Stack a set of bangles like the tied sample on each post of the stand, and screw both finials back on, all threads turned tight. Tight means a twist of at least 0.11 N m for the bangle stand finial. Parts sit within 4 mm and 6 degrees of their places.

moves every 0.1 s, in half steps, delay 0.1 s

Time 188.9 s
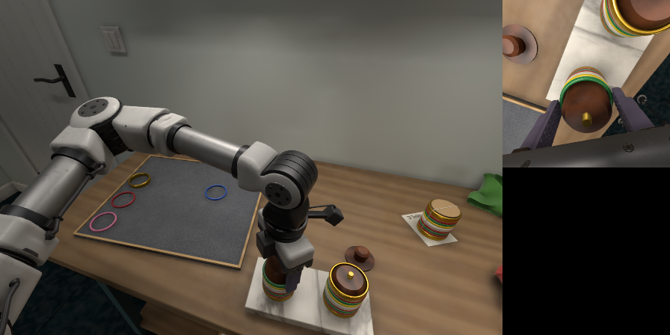C538 R507618313500600500539500408068e426557353

hold
hold
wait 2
R500472500
R495446503
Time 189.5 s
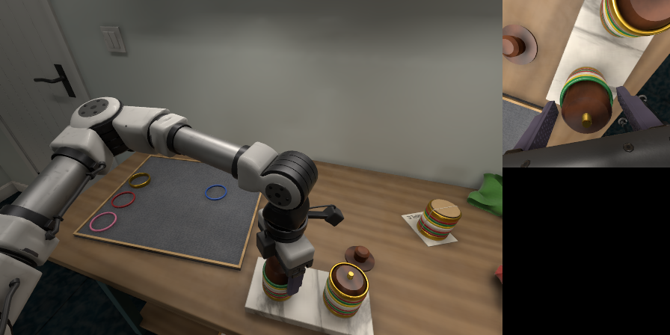C538 R507618313500600500538500408079e426556353

R474432515
R449438531
R420462552
R398488565e379514503
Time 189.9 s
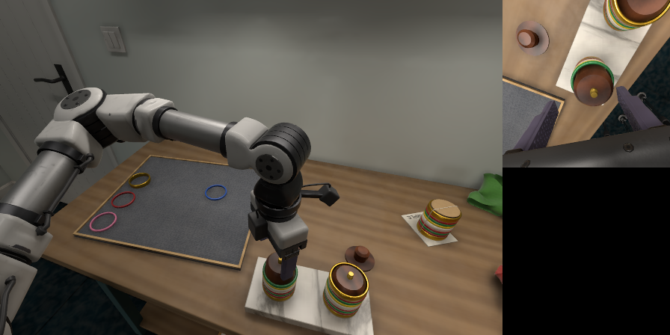C538 R501605317500600500538500408079e415551353

R388510572
R386518572498502501500
R388524572
R388528572
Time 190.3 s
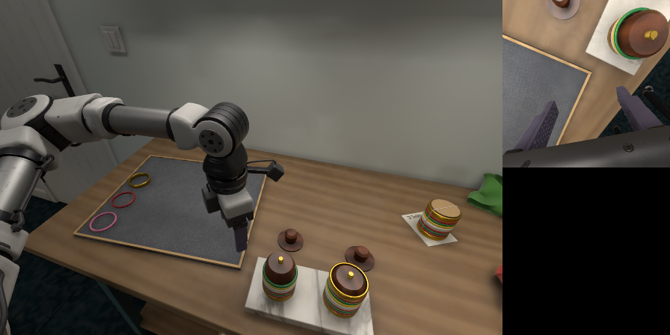C538 R479607332501600500538499407079e387558351

R388528572501500502500
R388528572
R387528570e394542446
R387528570
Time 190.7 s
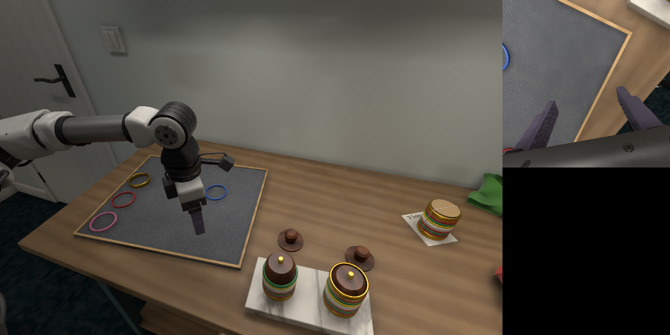C538 R459612344501600500538500407079e369563344

R388528572
R390526571
R389526569
R387528570501502502500
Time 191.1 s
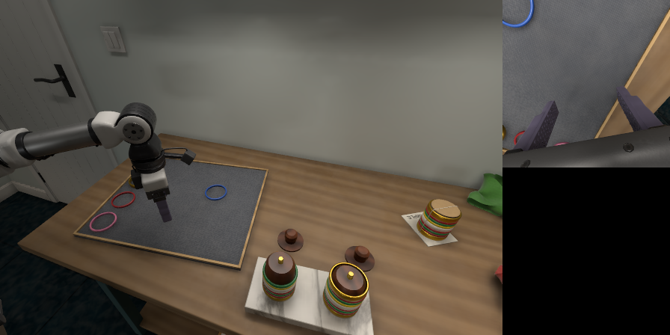C538 R434618360501600500537500407079e348572329

R387528570
R390528571
R393526569
R400524564e477518471
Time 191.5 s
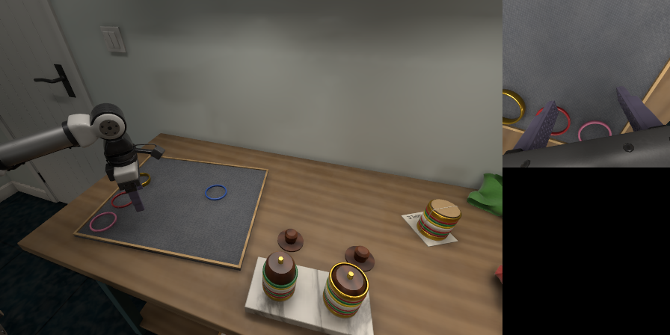C538 R414623372500600500537500407079e341575321

R419518552
R440514538
R470508521
R490502507
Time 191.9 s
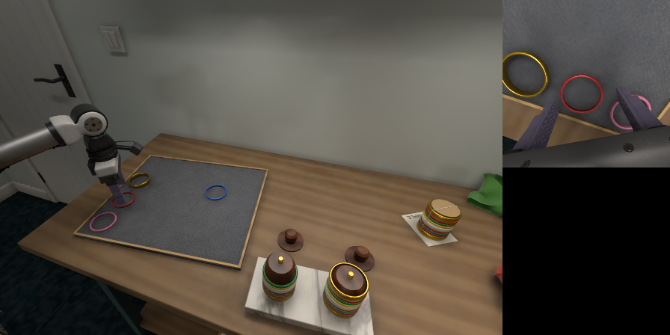C538 R396627384500600500537500407079e337577316

R500500500
hold
hold
R503518501
R503534501
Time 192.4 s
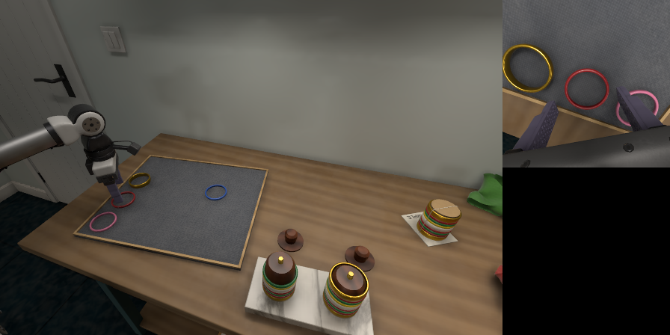C538 R396627384500600500537500407079e337577316

R502544499
R500538500
R500524500
hold
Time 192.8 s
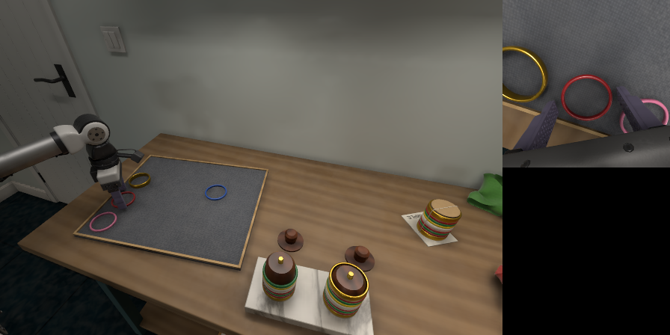C538 R396635384500600500537500407079e337581316

hold
R500500500500500500482
hold
hold
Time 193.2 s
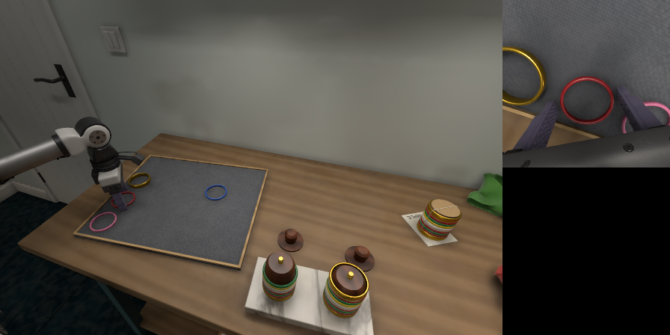C538 R396636384500600500537500407078e337581316

hold
hold
hold
R506472495500500500492
R517446490
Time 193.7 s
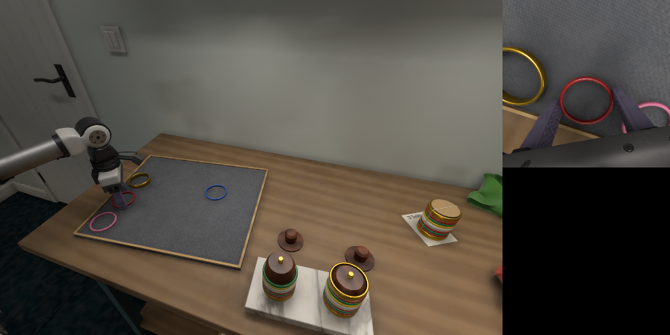C538 R397634384500600500537500407068e337581316

R550436469
R586448448
R609460432e525482534
R616468427e534486543
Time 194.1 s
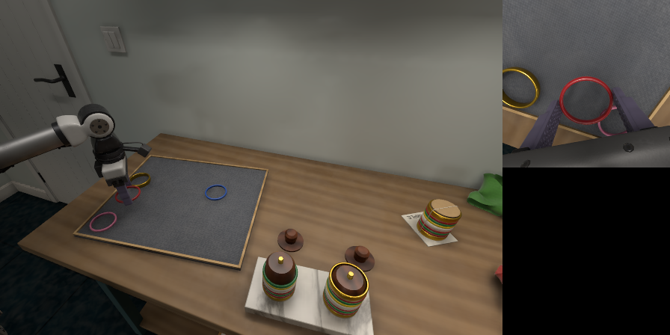C538 R408624377500600501537501407068e339576318

R617472426e542486551
R617472426
R619472425
R619472425
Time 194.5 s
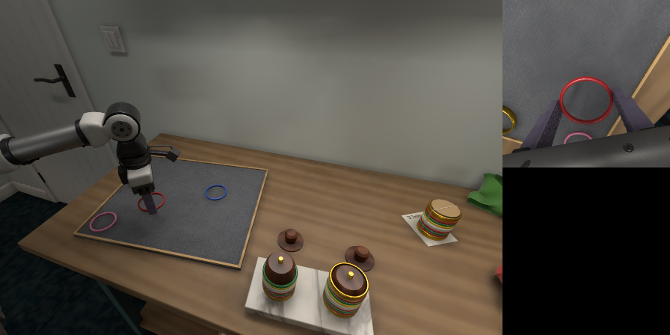C538 R431618362500600501537501407068e347572328

R619472425
R617472426
R617470426
R617470426
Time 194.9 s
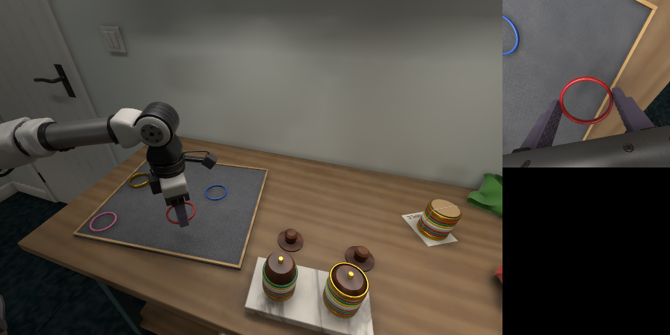C538 R455612347499600500537501407068e363565341

R619472425e624472551
R617472426e631472541
R617474426
R617478426
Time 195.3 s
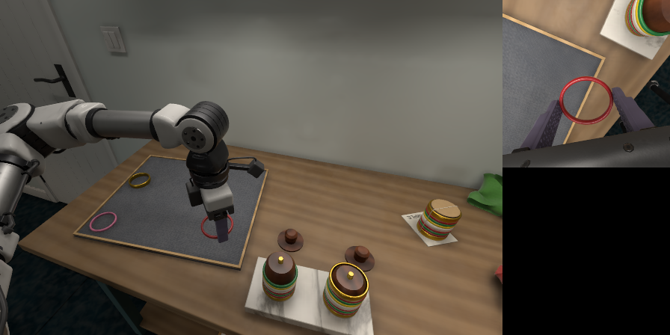C538 R481606330499600500537500407068e395556352

R617486426
R610494429
R589498441
R564500458
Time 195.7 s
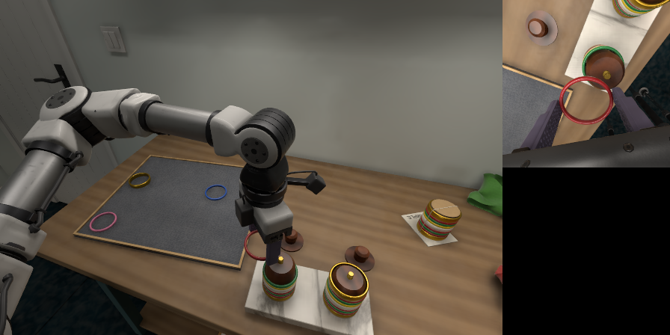C538 R503604316499600500537501407068e421551352

R534500479
R513500494
R501500502499500498500
hold
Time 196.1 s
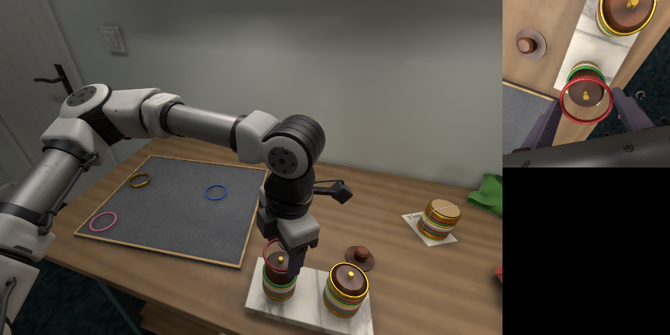C538 R507604313500600500537500407068e426551351

hold
R500528500
R498554501
R498564501
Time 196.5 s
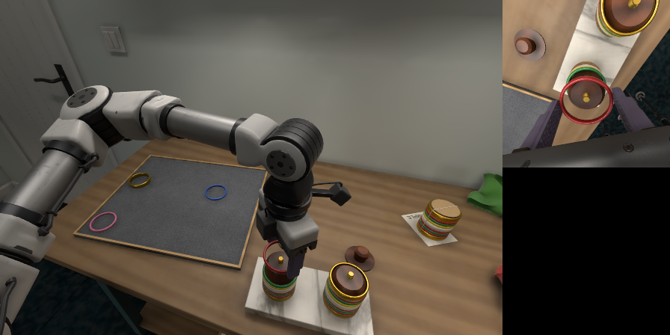C538 R507608313500600500537500407068e426551352

R501552502502500499511
R500530500
hold
hold
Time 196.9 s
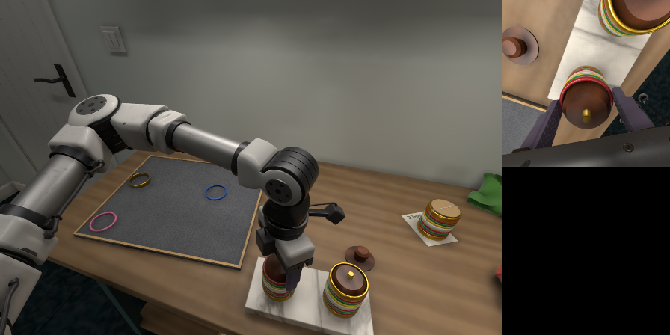C538 R507616313500600500537500407079e426556353

R500500500
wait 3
R500472500e496494500
R494444505e490486498
R468436526e456480501
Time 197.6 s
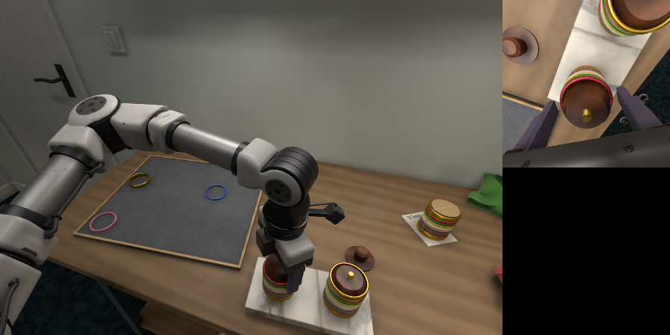C538 R507615313500600500537500407079e426555353

R439452554
R413476577
R400496588498500501500
R395512590
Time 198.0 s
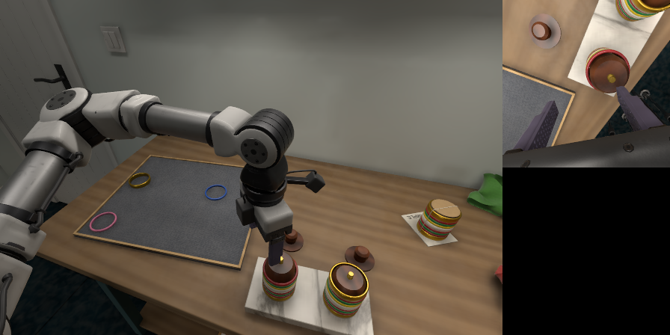C538 R494605325501600501537500407079e406554353

R395520590
R395524590
R396526592
R397526590e399536466
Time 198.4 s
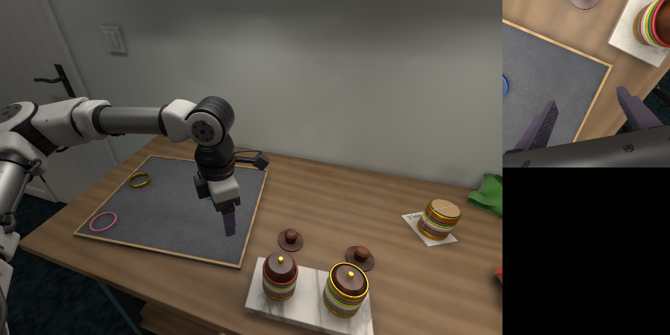C538 R476608341501600500537500407079e387558351

R397526590e407538463
R397526590
R396526592
R395526590501502502500
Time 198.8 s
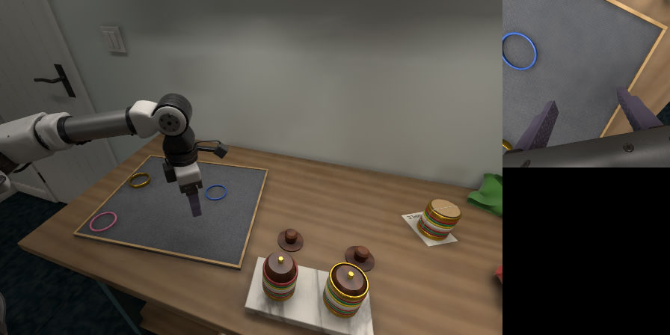C538 R453614361501600500537499407079e363567341

R397526590
R397526590
R397526590
R397526590
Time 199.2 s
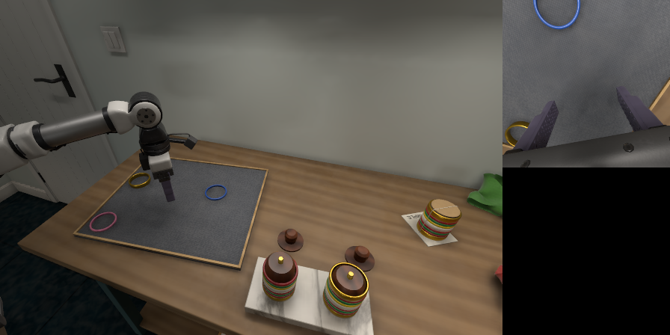C538 R434618377500600500536500407079e355570336

R399524591
R400524588
R407524583
R424520568
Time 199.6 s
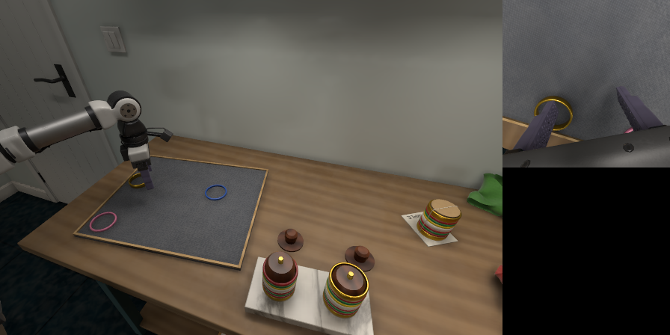C538 R411624397500600500536500407079e350573331

R444514549e501512502
R471506527
hold
hold
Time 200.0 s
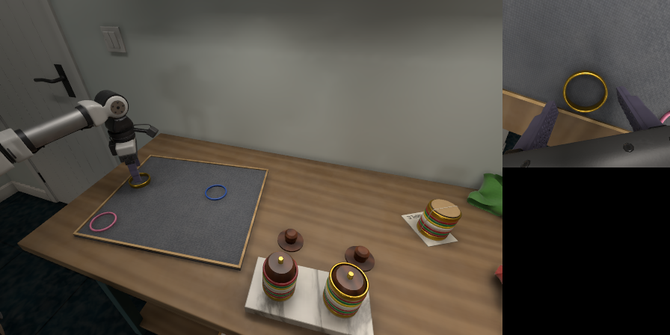C538 R402627406500600500536500407079e351575332

hold
hold
hold
R498518501
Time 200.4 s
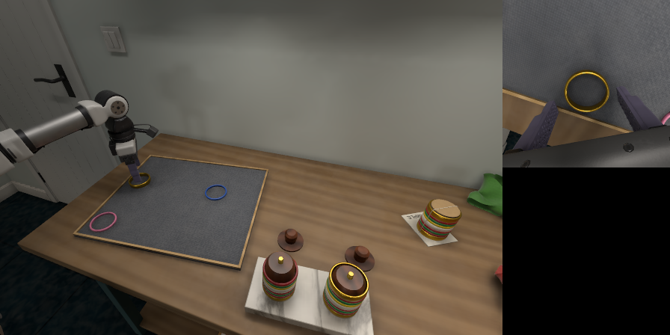C538 R402627406500600500536500407079e351575332

R498538501e500528500
R498548501e500532500
R500540500
R500520500
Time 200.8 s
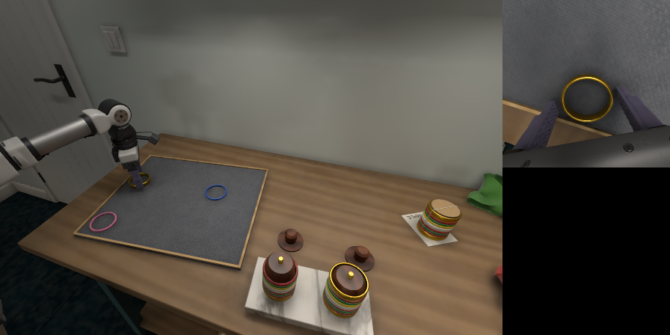C538 R402634406500600500536500407079e351579332

R499508498
hold
R500502500500500500482
R500500500
hold
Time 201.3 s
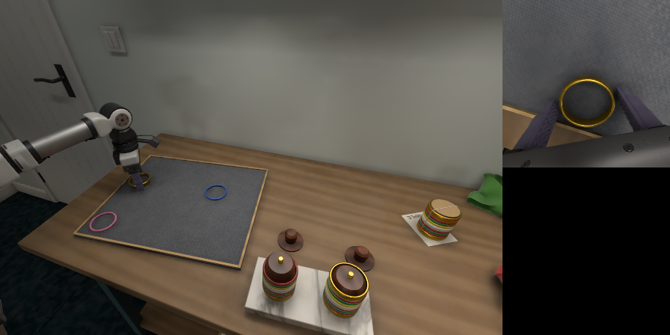C538 R401636406500600500536500407079e350580332

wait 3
R500500500500500500491
hold
hold
R505474496
R514448489
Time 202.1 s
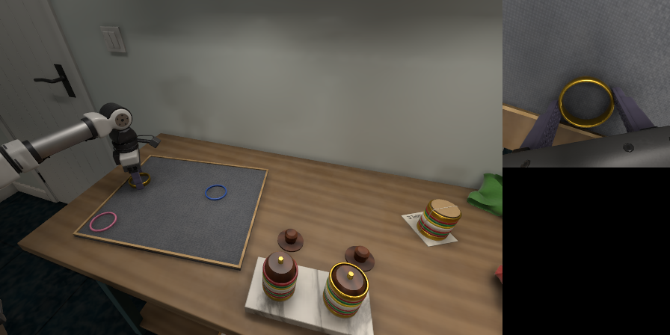C538 R401636406500600500536500407068e350580331

R543438464
R573450439
R593462420
R599470415
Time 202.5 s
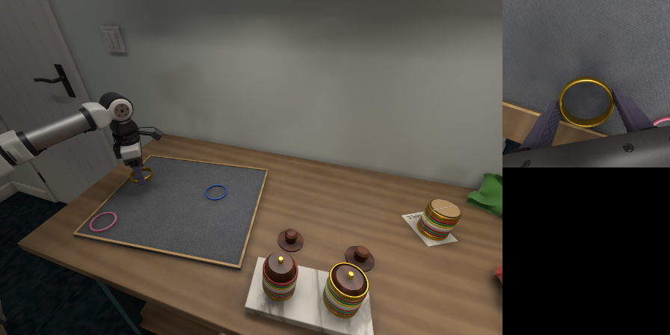C538 R411625397500600501536501407068e350574332

R602474411
R603474410
R603474410e534490528
R603474410
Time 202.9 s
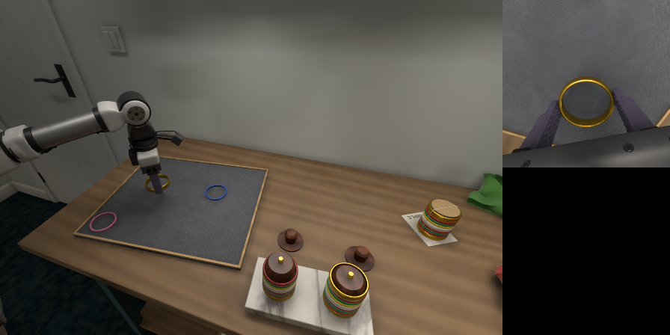C538 R431619380500600501536501407068e355571335

R604474412
R604472412
R604474412
R602474411
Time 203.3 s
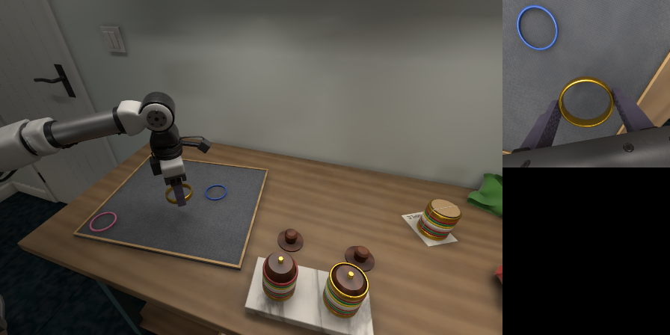C538 R449614364500600500536501407068e363568341

R602474411
R602474411
R602474413e605474534
R603474410499500498500e611474529
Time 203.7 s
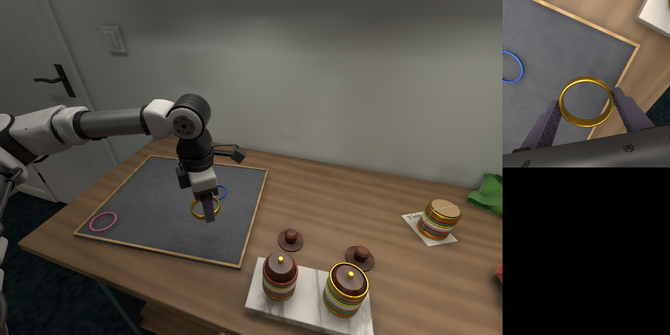C538 R472608344499600500536500407068e386560351

R603478410e619474521
R602482411
R601488414
R593492417
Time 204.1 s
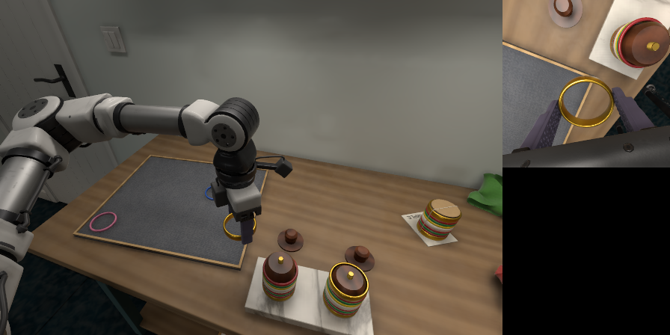C538 R490605328500600500536500407068e405555353

R576498432
R554500452
R528500475
R512498492
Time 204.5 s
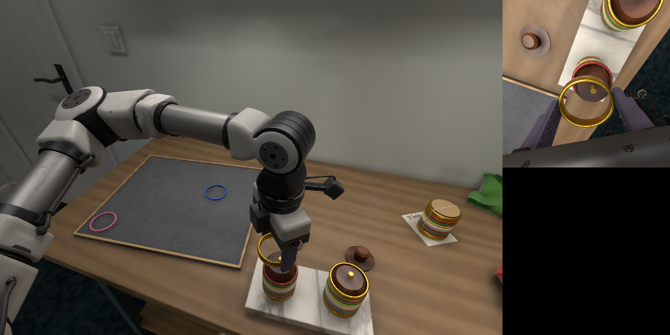C538 R506604314499600500536500407068e424552352

hold
hold
hold
R498524501
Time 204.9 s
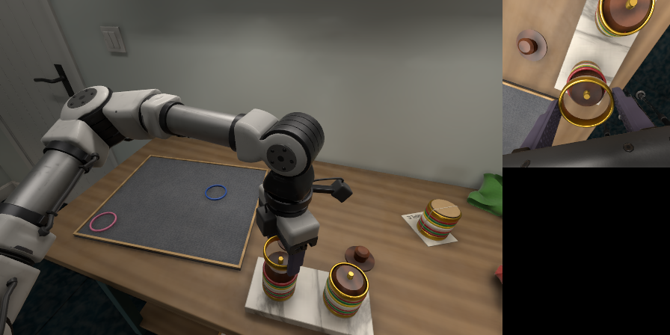C538 R507604313500600500536500407068e426551352

R498546501
R500556500
R500544500500500500511
R500526500
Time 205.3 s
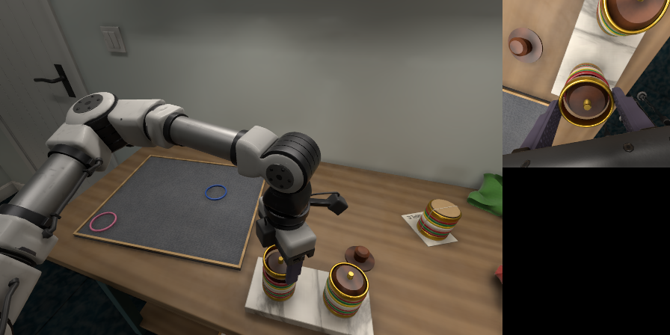C538 R507612313500600500536500407068e426555353

hold
hold
hold
hold
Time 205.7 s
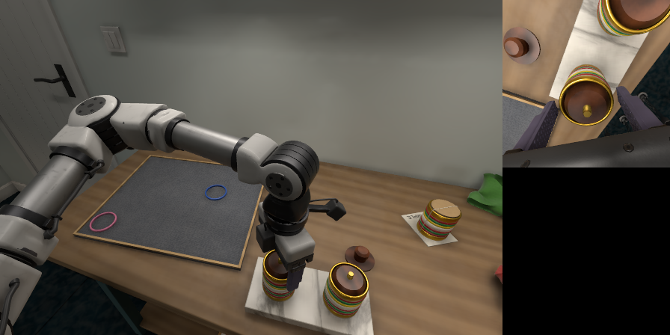C538 R507614313500600500536500407079e426556353

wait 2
R500474500
R503450510500496500471e498484496
R515446544500484500500
R528466582500468500500
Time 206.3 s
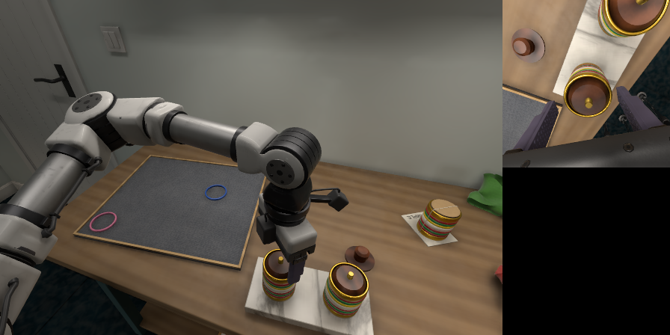C538 R508607317500600500540500408079e426553352

R539500608500458500500
R538532611502452499500
R532566595502452499500
R526586576502456499500
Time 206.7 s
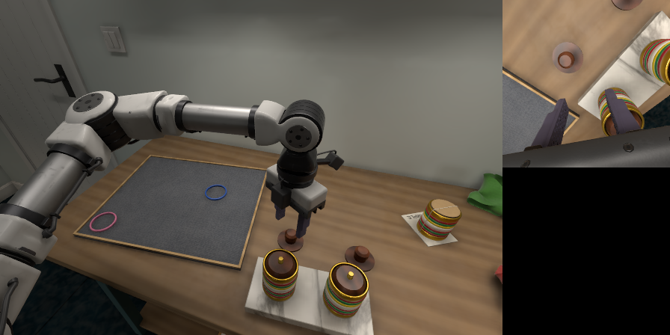C538 R515609335500600500563500422050e426554352

R519582553502466499500
R512562534501476497500
R506534517501486497500
hold
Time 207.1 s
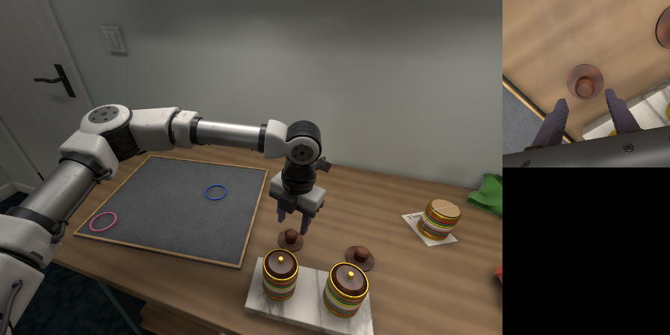C538 R518623345500600500578500438050e428561354

hold
hold
R502524499
R502546499
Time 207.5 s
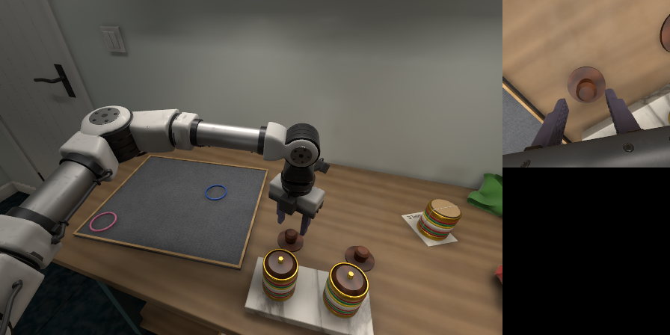C538 R518624345500600500579500439050e428562354

R500558500
R500550500
R500532500
hold
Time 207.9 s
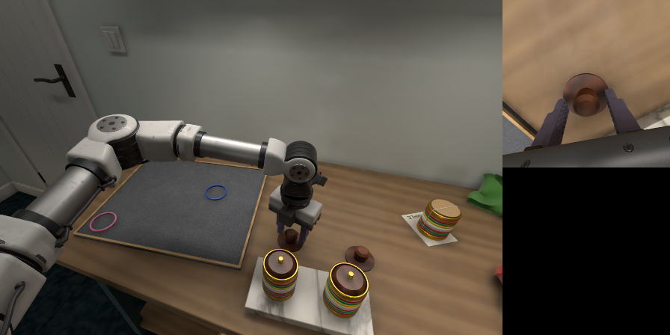C538 R518635345500600500579500439050e429567354

hold
R500500500500500500473
hold
hold
hold
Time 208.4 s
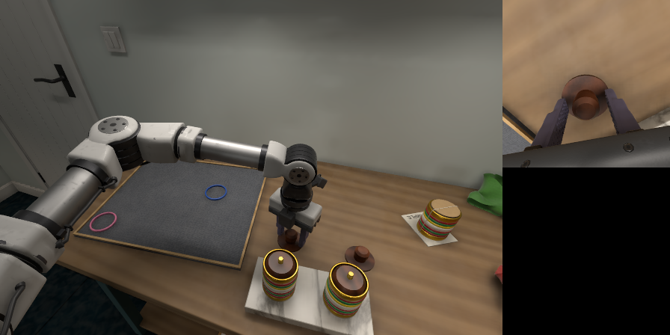C538 R518635345500600500579500439048e429567354

hold
hold
hold
R500500500500500500492
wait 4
R500476500
R499450498
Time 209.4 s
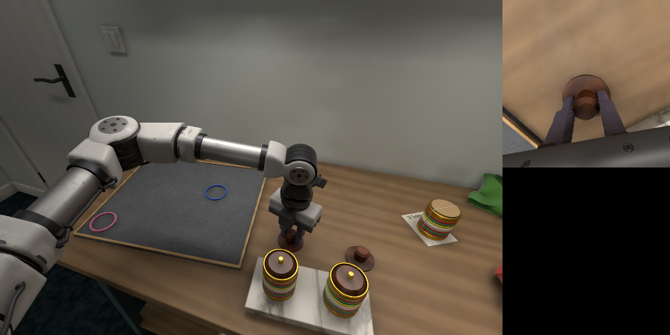C538 R518635345500600500579500439031e429567354

R493420495e494466496
R485408487500498500500
R466402472500494500500
R448406456500490500500
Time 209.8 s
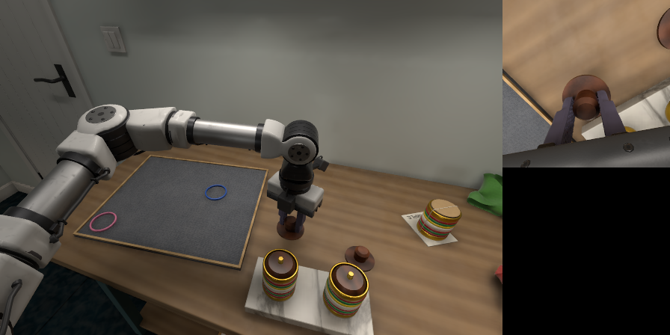C538 R515617343501600500580500440031e425558354

R431418444499488503500
R422432435499488503500
R418456431498490501500
R416476432498490501500
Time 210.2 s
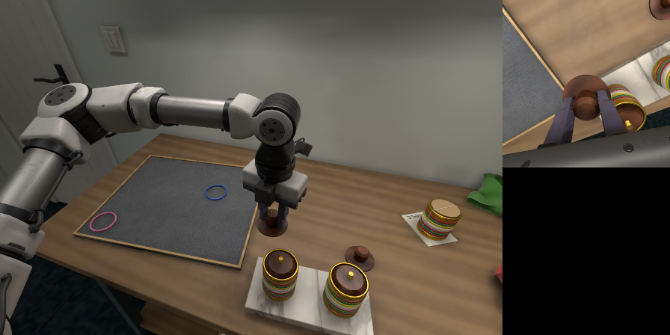C538 R502604332500600501584500446031e416550352

R431492444498492501500
R450500460498494501500e465500497
R474502477498496501500
hold
